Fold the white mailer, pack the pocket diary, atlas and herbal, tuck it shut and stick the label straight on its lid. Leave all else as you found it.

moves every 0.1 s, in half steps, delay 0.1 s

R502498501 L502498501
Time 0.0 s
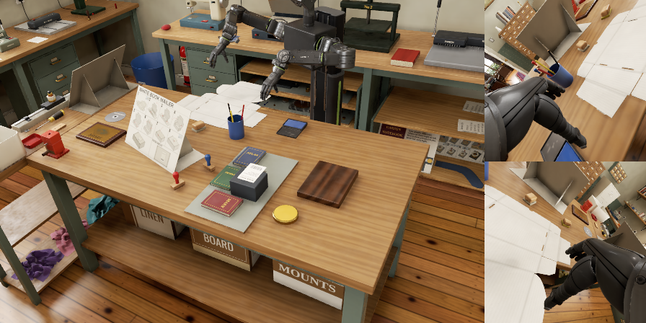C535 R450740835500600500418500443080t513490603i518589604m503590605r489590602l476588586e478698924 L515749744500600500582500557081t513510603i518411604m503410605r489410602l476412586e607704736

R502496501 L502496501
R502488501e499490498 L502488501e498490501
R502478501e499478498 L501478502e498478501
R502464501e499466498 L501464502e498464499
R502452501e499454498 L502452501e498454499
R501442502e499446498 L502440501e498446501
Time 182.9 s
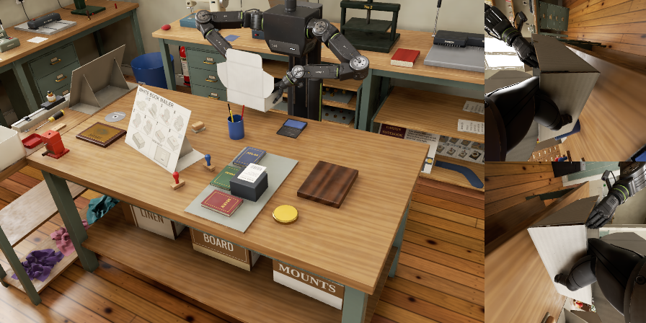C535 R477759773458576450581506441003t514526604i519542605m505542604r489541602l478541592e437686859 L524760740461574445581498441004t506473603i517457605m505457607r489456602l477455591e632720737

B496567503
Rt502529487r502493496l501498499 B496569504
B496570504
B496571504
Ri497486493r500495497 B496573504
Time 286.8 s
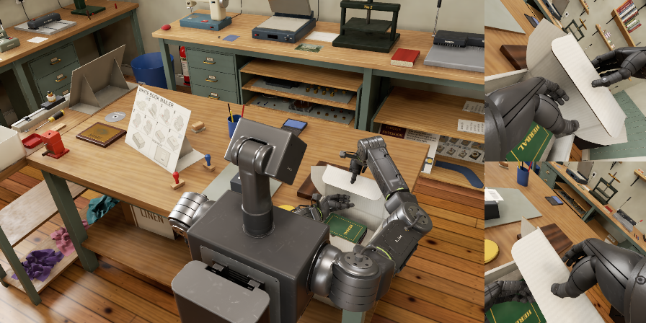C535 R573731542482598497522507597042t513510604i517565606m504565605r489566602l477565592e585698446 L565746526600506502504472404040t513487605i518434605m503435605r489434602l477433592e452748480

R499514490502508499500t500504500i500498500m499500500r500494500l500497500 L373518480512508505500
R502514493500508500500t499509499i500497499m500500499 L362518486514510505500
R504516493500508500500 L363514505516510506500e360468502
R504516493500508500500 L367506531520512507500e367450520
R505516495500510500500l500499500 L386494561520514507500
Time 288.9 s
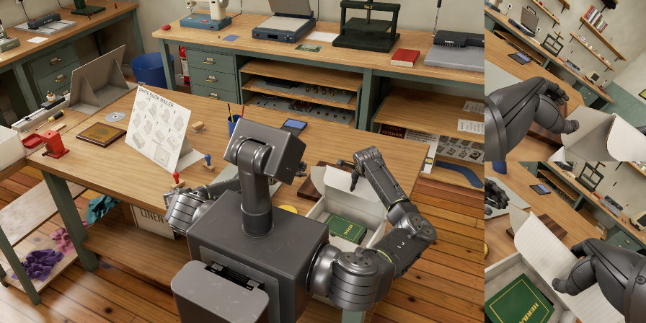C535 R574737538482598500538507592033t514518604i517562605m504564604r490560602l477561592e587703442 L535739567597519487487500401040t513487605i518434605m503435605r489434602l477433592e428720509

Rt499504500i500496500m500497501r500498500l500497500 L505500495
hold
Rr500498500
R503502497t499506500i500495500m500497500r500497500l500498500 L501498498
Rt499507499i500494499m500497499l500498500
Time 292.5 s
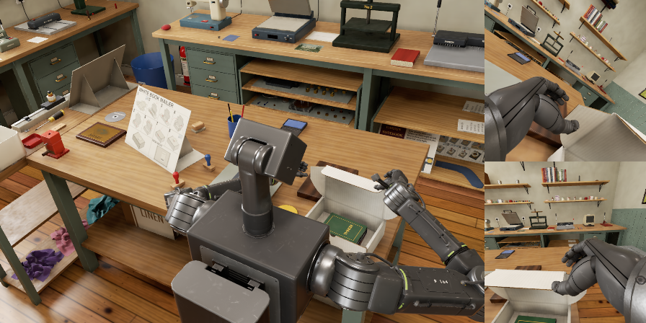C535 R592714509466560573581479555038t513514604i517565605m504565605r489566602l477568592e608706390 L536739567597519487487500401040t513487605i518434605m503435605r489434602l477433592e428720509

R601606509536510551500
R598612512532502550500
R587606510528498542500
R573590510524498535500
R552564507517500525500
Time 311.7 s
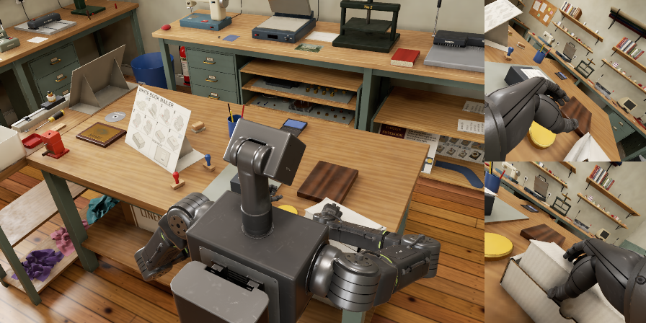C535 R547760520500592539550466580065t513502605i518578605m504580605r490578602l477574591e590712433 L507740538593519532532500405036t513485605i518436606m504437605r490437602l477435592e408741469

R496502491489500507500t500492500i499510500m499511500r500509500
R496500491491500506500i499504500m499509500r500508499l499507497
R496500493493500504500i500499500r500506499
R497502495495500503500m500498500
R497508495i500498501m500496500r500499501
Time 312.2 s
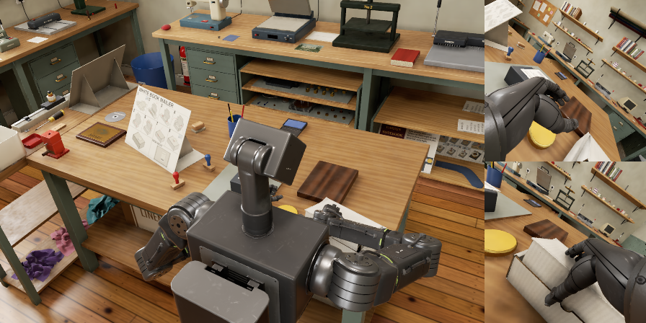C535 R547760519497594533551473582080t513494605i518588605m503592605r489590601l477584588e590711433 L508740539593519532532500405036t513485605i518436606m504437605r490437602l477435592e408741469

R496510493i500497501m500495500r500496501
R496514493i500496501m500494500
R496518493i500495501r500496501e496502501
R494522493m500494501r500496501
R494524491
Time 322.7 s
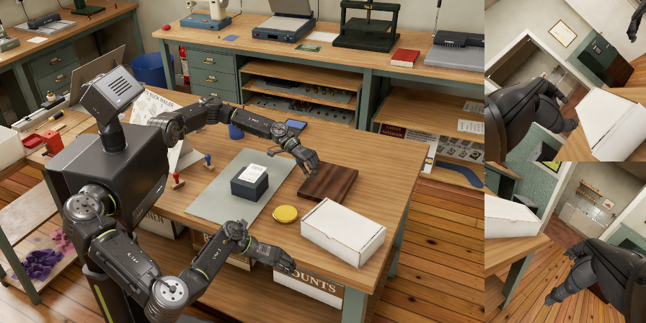C535 R504756472531594511591474467079t513494605i518585606m503585605r490585603l476585588e431709409 L541735556541584464463551577021t513484604i513438605m505464563r492466556l482467550e449697618

L503500557549544458500
L501500558549544456500
L497502559547546457500
L494504557547546457500
L490506558545546457500
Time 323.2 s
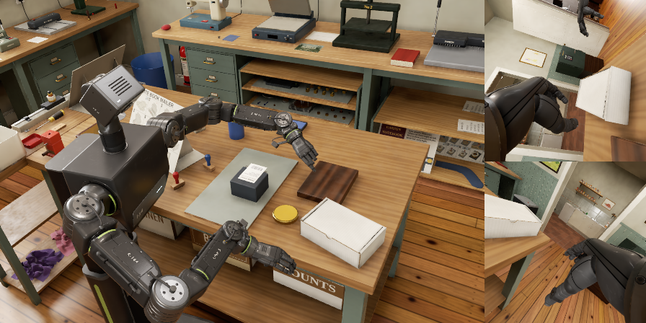C535 R504756472531594511591474467079t513494605i518585606m503585605r490585603l476585588e431709409 L543736568557579476502528596021t513484604i513438605m505464563r492466556l482467550e449697618

L488508557544548455500
L485508560542548456500
L480510559542550456500
L478510559542550456500
L474512559540550456500e487498507
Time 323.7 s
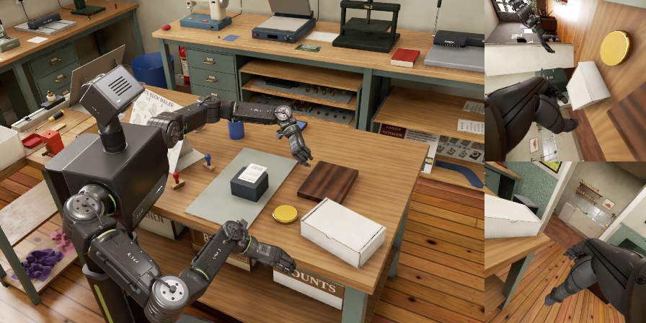C535 R504756472531594511591474467079t513494605i518585606m503585605r490585602l476585588e431709409 L541738580571566475538494592021t513484604i513438605m505464563r492466556l482467550e447696619

L470514560538552457500e481504507
L466516559538554457500
L462518562538554457500
L458520561536554455500
L452520562534554456500e468502512
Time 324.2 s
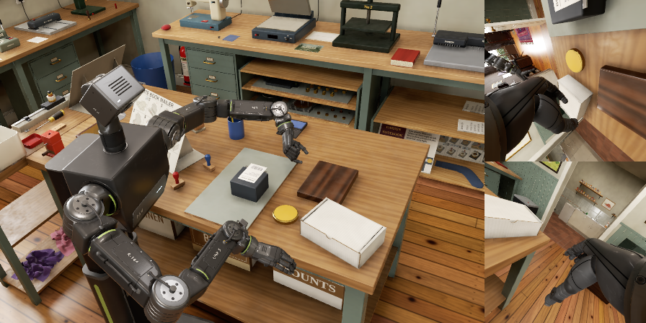C535 R504756472531594511591474467079t513494605i518585606m503585605r490585602l476585588e431709408 L535741592578551463560458568021t513484604i513438605m505464563r492466556l482467550e443697621

L448522561532556456500e467492515
L443524560532558456500e463482516
L439526557532558456500e463486516
L435528558530558457500e460498513
L428530558530558457500e454502512
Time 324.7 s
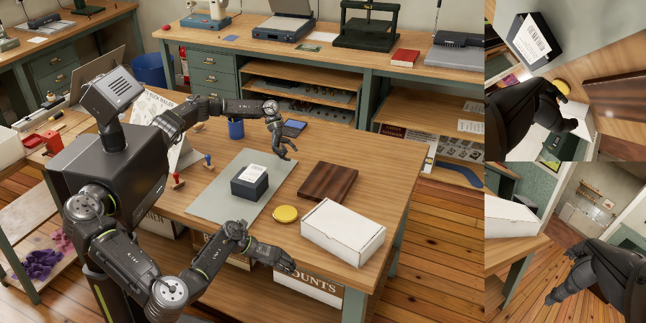C535 R504756472531594511591474467079t513494605i518585606m503585605r490585603l476585588e431709408 L525746603573538443562428532021t513484604i513438605m505464563r492466556l482467550e435696624

L423530560528560457500e451512509
L416534559528560457500
L409534557526560458500
L403538556526560456500e437518504
L398540554524560457500e435512503
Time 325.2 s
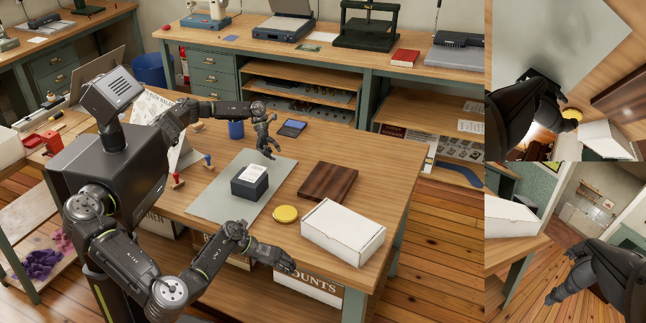C535 R504756472531594511591474467079t513494605i518585606m503585605r490585603l476585588e431709408 L508752615555531423543410495021t513484604i513438605m505464563r492466556l482467550e423700625

L396540552522558459500
L399538547521554461500
L413532537517546469500
L432524526512534476500
L458514515507522486500
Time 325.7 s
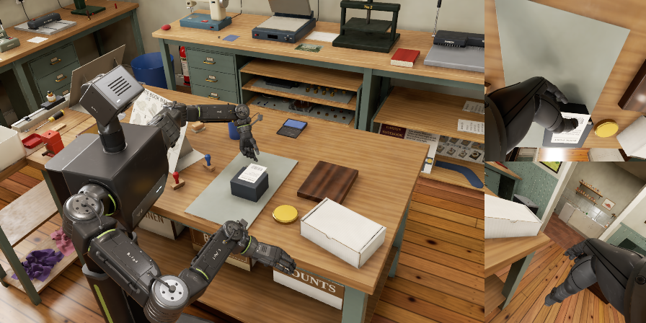C535 R503756472531594511591474467079t513494605i518585606m503585605r490585603l476585588e431709408 L490760624534531411514405473021t513484604i513438605m505464563r492466556l482467550e411703625

hold
hold
hold
hold
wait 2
L497498497
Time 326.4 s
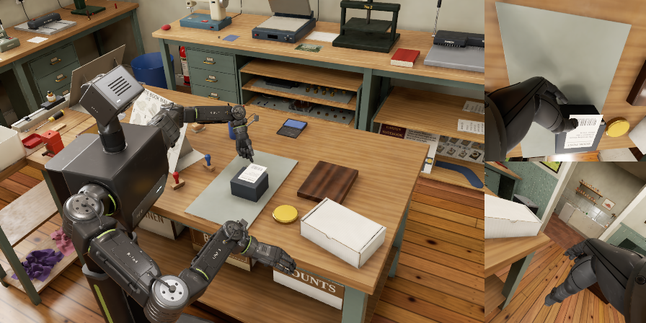C535 R504756472531594511591474467079t513494605i518585606m503585605r490585603l476585588e431709409 L487761624530531410510405471021t513484604i513438605m505464563r492466556l482467550e410704624

hold
L497498497
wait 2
L497508482500498500500
L496518468
L497520457
L497514455
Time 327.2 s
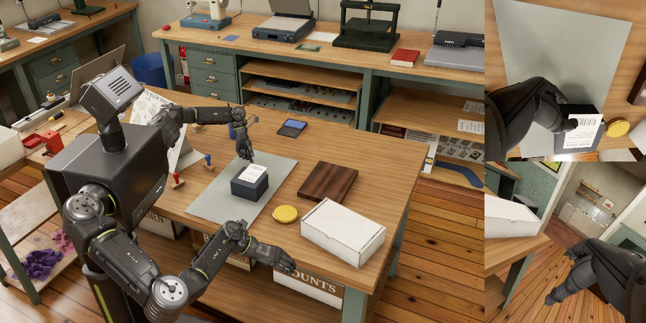C535 R504756472531594511591474467079t513494605i518585606m503585605r490585603l476585588e431709409 L487762622531531410510405471021t513484604i513438605m505464563r492466556l482467550e408705624

L499506455
L500502459
L499500471
L498498484
hold
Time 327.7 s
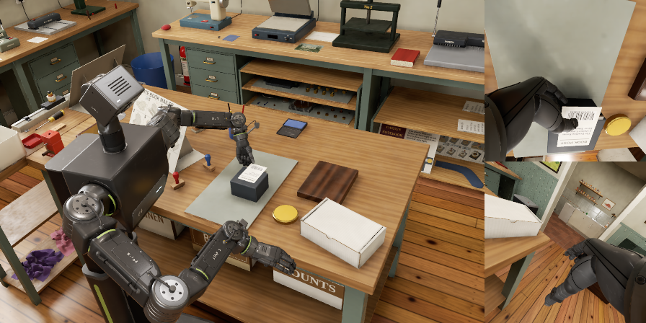C535 R504756471531594511591474467079t513494605i518585606m503585605r490585603l476585588e431709409 L487764614531531410510405471021t513484604i513438605m505464563r492466556l482467550e406706623

L497498497
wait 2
Lt500494500i500504500
hold
Li500504500
Lt500496500i500504500
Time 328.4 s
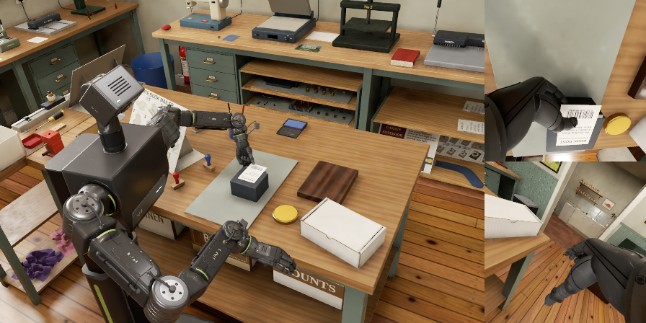C535 R504756472531594511591474467079t513494605i518585606m503585605r490585603l476585588e431709409 L487764614531531410510405471015t513479604i513441605m505464563r492466556l482467550e406706623

Lt500496500i500504500
Lt500496500i500504500
Lt500496500i500504500
Lt500496500i500504500
Lt500496500i500504500
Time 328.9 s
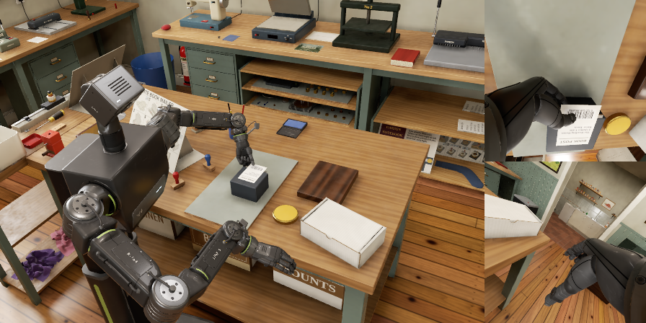C535 R504756472531594511591474467079t513494605i518585606m503585605r490585602l476585588e431709409 L487764614531531410510405471007t513474604i513446605m505464563r492466556l482467550e406706623

Lt500496500i500505500
Lt500496500i500505500
Lt499496500i500505500
Lt499496500i500505500
Lt499500500i501505500
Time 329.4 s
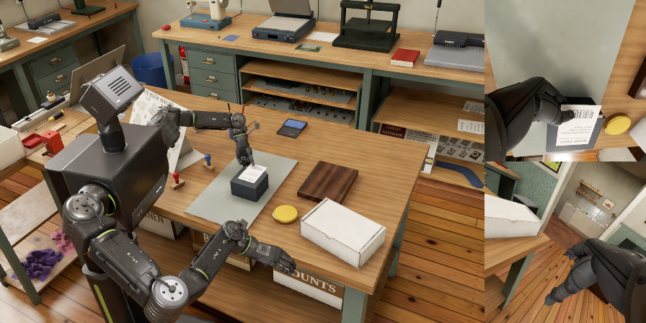C535 R504756472531594511591474467079t513494605i518585606m503585605r490585603l476585588e431709409 L487764614531531410510405471000t513468605i513453606m505464563r492466556l482467550e406706623

Lt500498499
Lt501493497i501506497m500500499r500500499l501500499
Lt501485494i502512493m500500497r500500497l501500498
Lt503478490i504519489
Lm500500497l501500498
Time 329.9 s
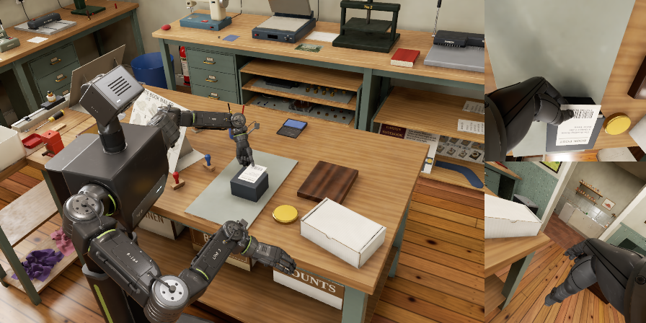C535 R504756471531594511591474467079t513494605i518585606m503585605r490585602l476585588e431709409 L487764613531531410510405471000t513466604i514457604m505463561r492466554l482467549e406706623

Lm500500497r500500498l500500498
Lr500500498
Lm500500497r500500498l500500498
Lt502480491r500500498
Li503517491m500500497r500500498l501499498
L499494502
L499484502m500500498r500499498l500500498
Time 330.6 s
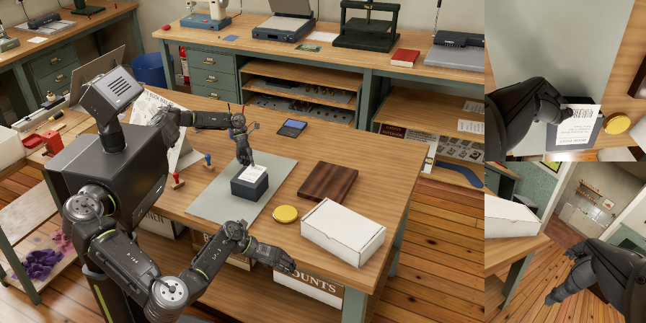C535 R504756471531594511591474467079t513494605i518585606m503585605r490585603l476585588e431709409 L487764613531531410510405471000t513465604i515457604m505463555r492467550l483466545e406706623

L499472504499498498500
L500460508495494495500t502481491m500499498l500500499
L504448514487486491500
L505438517478474487500r500499499l500499499
L508432521471466483500
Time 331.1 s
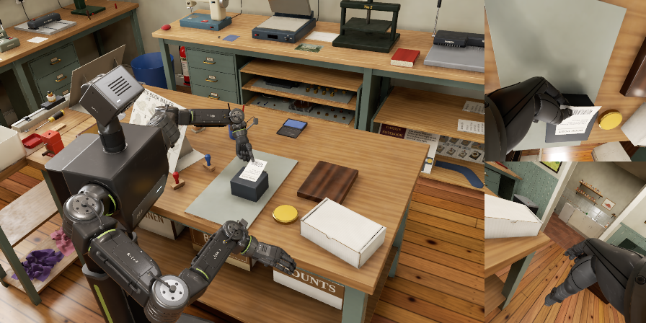C535 R504756472531594511591474467079t513494605i518585606m503585605r490585603l476585588e431709409 L488756615537525411509403477000t512464603i515458604m505462553r492466548l482466543e404705623

L508430523466462480500
L508436521466464482500
L505446517471470485500t504482492r499499499l500499500
L503462512479478489500
hold
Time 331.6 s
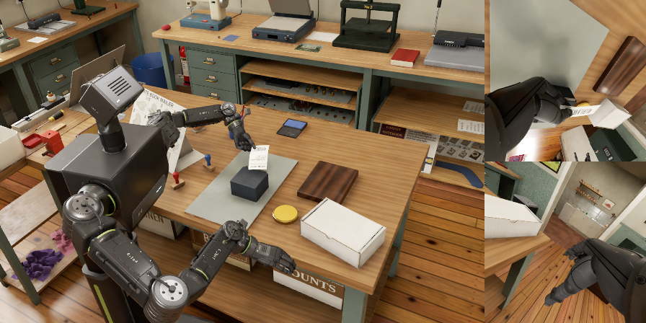C535 R504756472531594511591474467079t513494605i518585606m503585605r490585603l476585588e431709409 L491744620558503419501400498000t512464603i515457604m505462552r491464547l482465543e398710620

hold
hold
hold
hold
Lt505482492 B500499501
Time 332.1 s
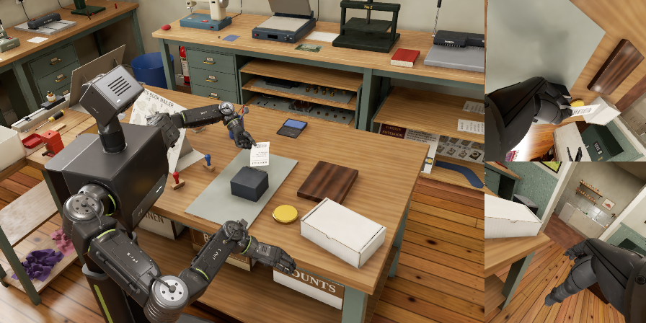C535 R504756472531594511591474467079t513494605i518585606m503585605r490585603l476585588e431709409 L491743620560500420500400500000t512464603i515457604m505462552r491464547l481465543e397710620

B501496504
B502493507
B503489511
L497496497 B504484516
B505480521
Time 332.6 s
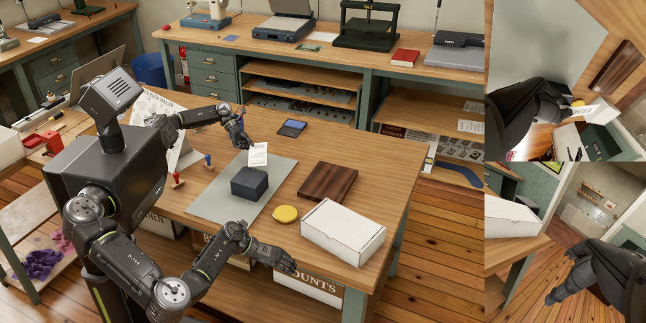C535 R504756471531594512592474470079t513494605i518585606m503585605r490585603l476585588e434709405 L487743619563500422500400500000t512464603i515457604m505462552r491464547l481465543e393710616

B506476524
Lt506481491 B507473527
B509469531
B510465536
B511461540
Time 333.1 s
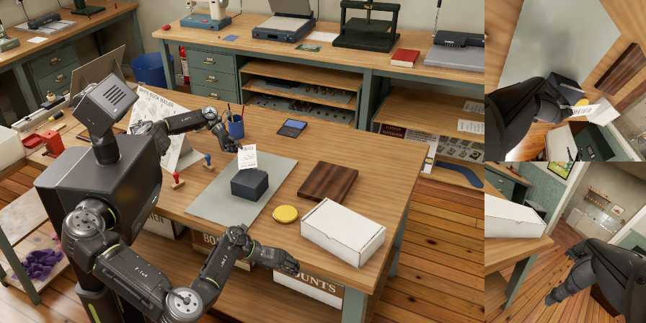C535 R506756469529594515594474480079t513494605i518585606m503585605r490585603l476585588e443709396 L474743615571500429500400500000t513464603i515457604m505462552r491464547l481465543e380710601

B512458543
B513455546
B514452549
B514449552
B516446555
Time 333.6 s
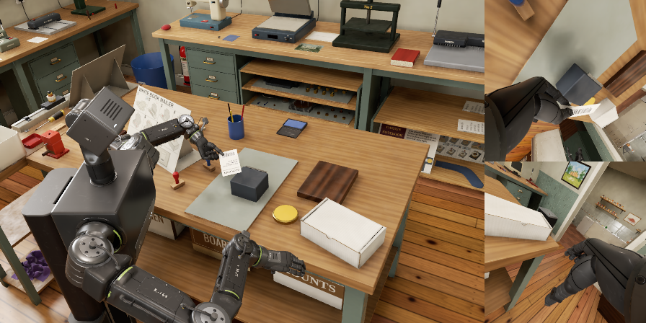C535 R510756466526594520596474497079t513494605i518585606m503585605r490585602l476585588e461709384 L453743604582500442500400500000t513464603i515457604m505462552r491464547l481465543e363710575

B517443558
B518441561
B518439563
B520436566
B520434568
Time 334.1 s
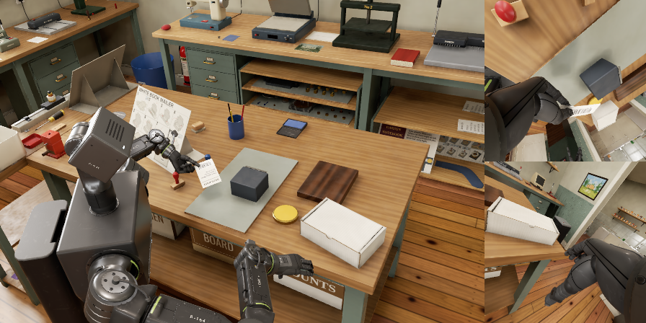C535 R515756464521594525595474518079t513494605i518585606m503585605r490585602l476585588e486709373 L429743585593500462500400500000t513464603i515457604m505462552r491464547l481465543e349710537

B521432570
B521431571
B522429573
B523428574
B523427575
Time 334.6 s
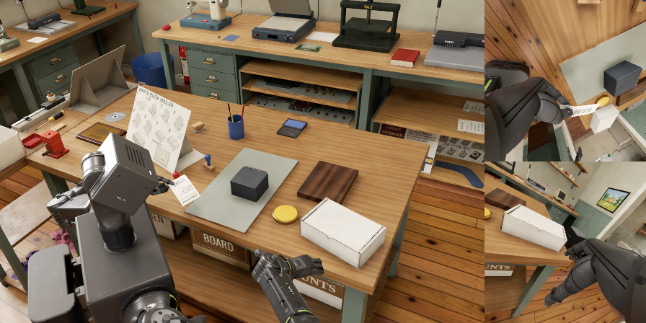C535 R522756462514594530587474542079t513494605i518585606m503585605r490585603l476585588e518709367 L407743557599500488500400500000t513464603i515457604m505462552r491464547l481465543e342710490

Lt507481490 B523426576
B524425577
B524425578
B524425578
B524425577
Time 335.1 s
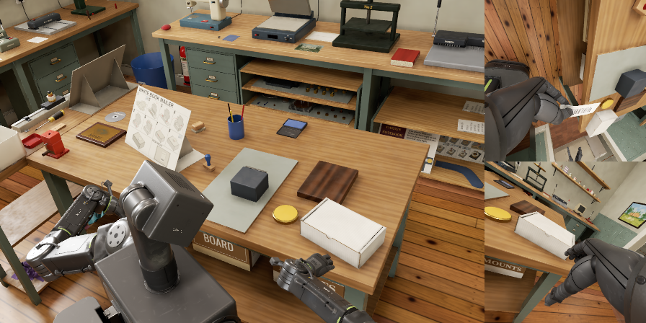C535 R530756463505594532571474565079t513494605i518585606m503585605r490585603l476585588e552709370 L393743522599500516500400500000t513464603i515457604m505462552r491464547l481465543e350710439

B524425577
B523426577
B523427576
B523427575
B523428574
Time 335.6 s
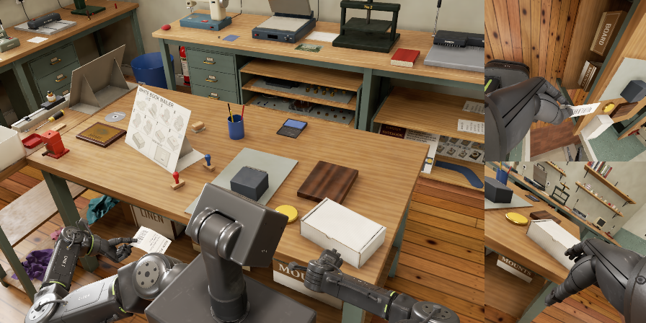C535 R537756466496594533551474582079t513494605i518585606m503585605r490585603l476585588e584709383 L389743485591500542500400500000t513464603i515457604m505462552r491464547l481465543e370710393

B522429573
B521431571
B521432569
B520434567
B520437566
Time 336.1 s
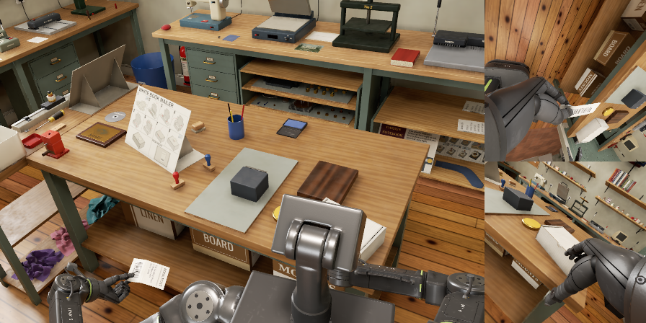C535 R543756470488594531528474592079t513494605i518585606m503585605r490585603l476585588e610709402 L395743450577500564500400500000t513464603i515457604m505462552r491464547l481465543e401710357

B519439564
B518441561
B516443558
B516446555
B515449552
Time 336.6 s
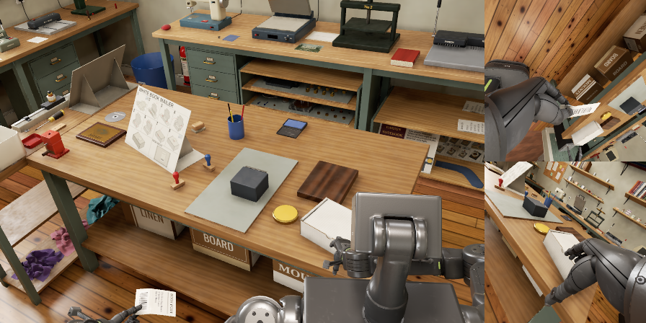C535 R547756475481594527507474596079t513494605i518585606m503585605r490585603l476585588e627709423 L407743423561500579500400500000t513464603i515457604m505462552r491464547l481465543e433710333

B514453549
B512456545
B512459542
B511462539
B510465535
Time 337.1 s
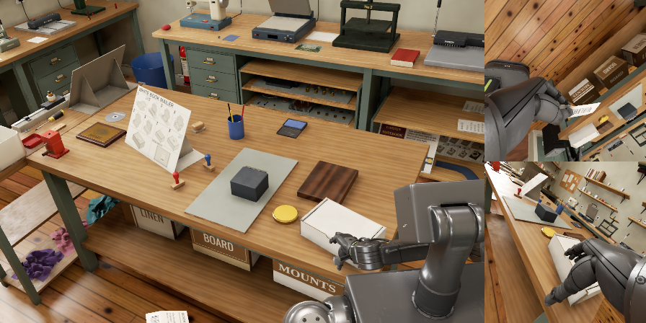C535 R549756479477594524491474596079t513494605i518585606m503585605r490585602l476585588e636709441 L419743405547500588500400500000t513464603i515457604m505462552r491464547l481465543e459710321

B508469531
B507473527
B506477524
B505481520
B504485515
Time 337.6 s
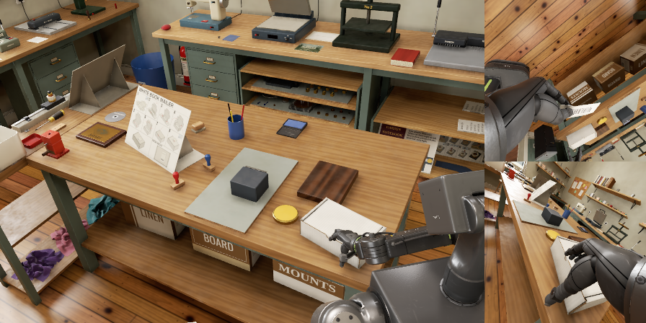C535 R550756482475594521482474595079t513494605i518585606m503585605r490585602l476585588e640709452 L428743396538500592500400500000t513464603i515457604m505462552r491464547l481465543e476710315

B503489511
B501493507
hold
Lt507481491i502517491
hold
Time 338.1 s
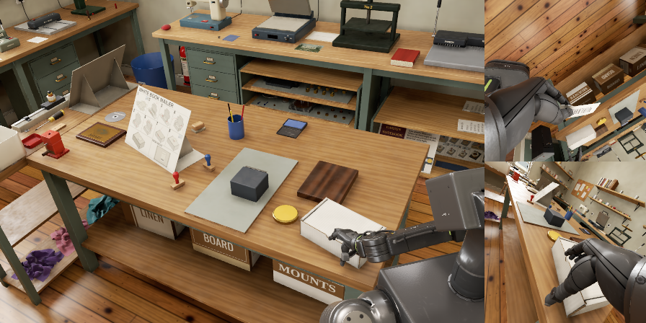C535 R550756482475594521480474594079t513494605i518585606m503585605r490585602l476585588e641709454 L430743393536500593500400500000t513464603i515457604m505462552r491464547l481465543e480710314

hold
hold
hold
hold
hold
